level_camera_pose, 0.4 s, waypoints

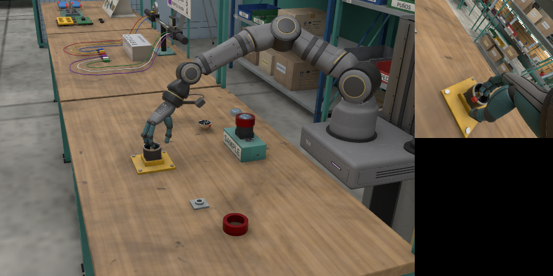R -130 588 1230, -3 100 -2, -80 -3 -60, 38, tips 12 13 104, 20 63 105, 5 64 104. Base. Camera 653, 1 42 91, 100 -2 0
R468647558497600498420497440038t500500500i500500500m500500500 B500500500

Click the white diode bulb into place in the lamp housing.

R468646558500600500420500440046i501510502m500506503
